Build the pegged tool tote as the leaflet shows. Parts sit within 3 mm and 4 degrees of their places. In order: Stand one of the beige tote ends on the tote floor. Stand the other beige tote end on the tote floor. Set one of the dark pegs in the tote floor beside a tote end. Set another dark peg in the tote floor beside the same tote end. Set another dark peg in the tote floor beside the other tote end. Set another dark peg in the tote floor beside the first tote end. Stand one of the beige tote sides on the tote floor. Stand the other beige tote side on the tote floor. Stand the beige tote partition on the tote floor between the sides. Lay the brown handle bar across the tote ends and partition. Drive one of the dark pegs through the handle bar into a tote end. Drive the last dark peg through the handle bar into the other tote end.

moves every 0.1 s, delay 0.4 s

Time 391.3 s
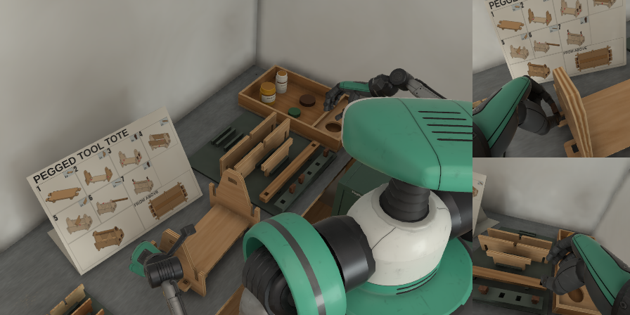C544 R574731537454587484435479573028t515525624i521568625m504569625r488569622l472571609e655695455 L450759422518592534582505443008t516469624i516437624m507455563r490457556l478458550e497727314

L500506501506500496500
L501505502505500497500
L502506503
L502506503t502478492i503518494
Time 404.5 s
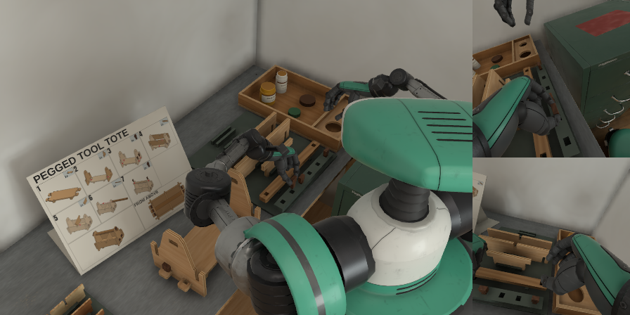C544 R574731537454587484435479573028t515525624i521568625m504569625r488569622l472571609e655695455 L541758495532592477438502422007t515469624i515438625m507457565r490459558l479459553e484687414

L499483500
L499473500
L499467499
L499459499
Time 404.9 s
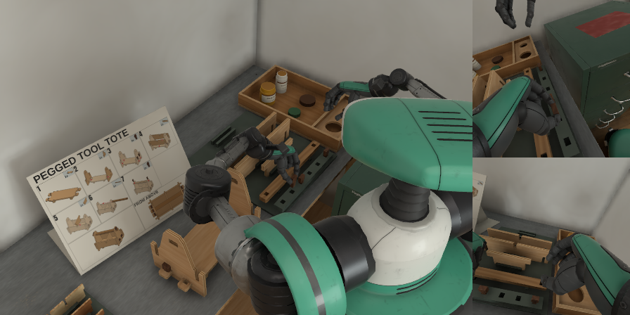C544 R575731537454587484435479573028t515525624i521568625m504569625r488569622l472571609e655695455 L541758496532592477438502422007t515469624i515438625m507456563r490458557l478458551e484686415

L499455500e490471498
L499453500
L499453499499500500500
L499457500
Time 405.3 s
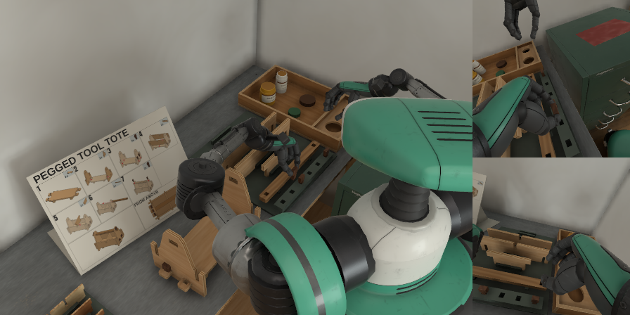C544 R574731537454587484435479573028t515525624i521568625m504569625r488569622l472571609e655695455 L541747496532592477438502422008t515469624i515438625m507455563r490458556l478458551e480680414

L499464500e498481498
L500472500e499482497
L500478500e500487499
L500489500e500495499
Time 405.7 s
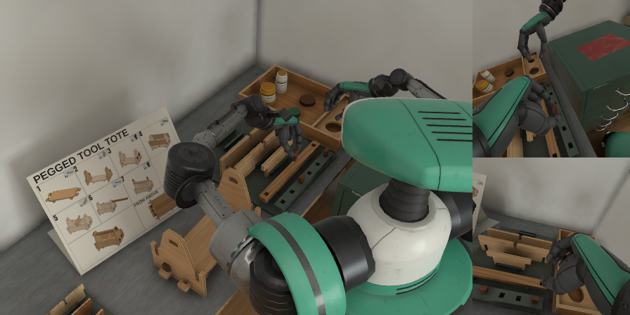C544 R574731537454587484435479573028t515525624i521568625m504569625r488569622l472571609e655695455 L540727495532592477438502422008t515469624i515438625m507455563r490458556l478458551e475668413

L500496500e499500498
hold
hold
B500500501
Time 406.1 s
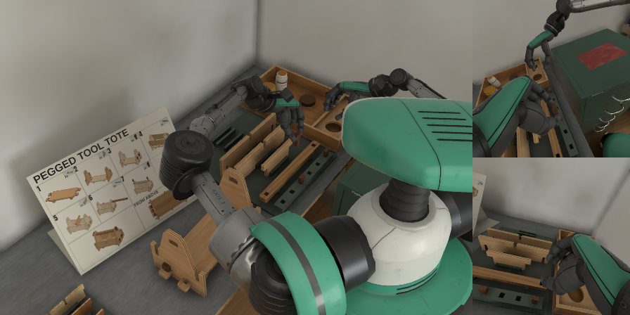C544 R575731537454587484435479573028t515525624i521568625m504569625r488569622l472571609e655695455 L540714495532592477438502422008t515469624i515438625m507455563r490458556l478458551e475660412

B500500508
B500499523
B500498539
B500498551
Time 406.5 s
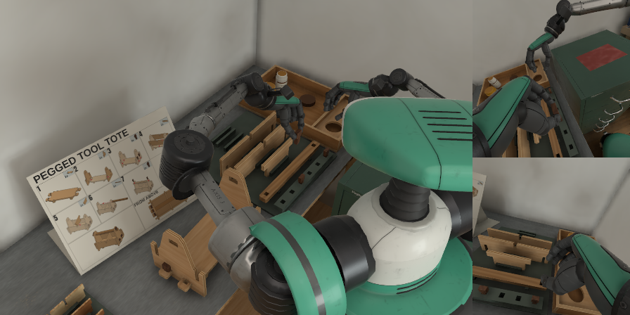C544 R574731537454587484435479573028t515525624i521568625m504569625r488569622l472571609e655695455 L540713495532592477438502422008t515469624i515438625m507455563r490458556l478458551e475660412

B500498561
B500497567
B500497568
B500497565
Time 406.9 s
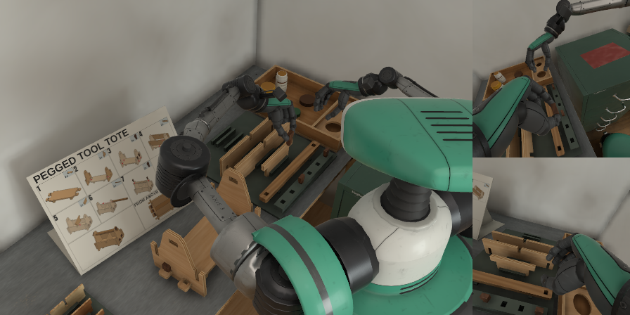C544 R564731537455587481430479569028t515525624i521568625m504569625r488568622l472571609e649695461 L533713493534592479443502418008t515469624i515438625m507455563r490458556l478458551e473661406

B500498558
B500498546
B500499531
B500499515
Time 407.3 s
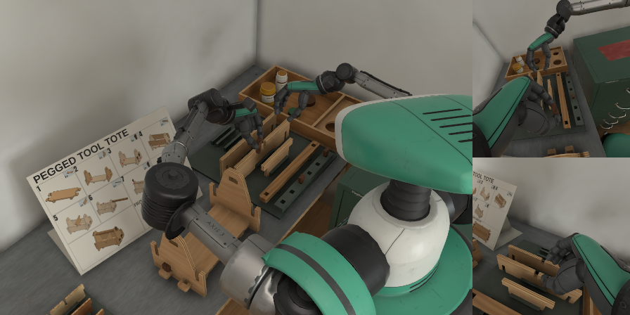C544 R533731534460587473418479554028t515525624i521568625m504569625r488568622l472571609e631695476 L511713485537592486460502408008t515469624i515438625m507455563r490458556l478458551e469661388

hold
hold
hold
hold
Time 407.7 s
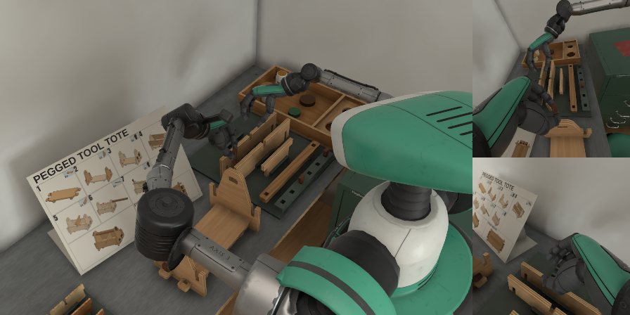C544 R511731528464587468412479542028t515525624i521568625m504569625r488568622l472571609e617695484 L496713476539592491473502404008t515469624i515438625m507455563r490458556l478458551e468661375

hold
Lt501479493r500499500
L501499500e498513498
Le498521499
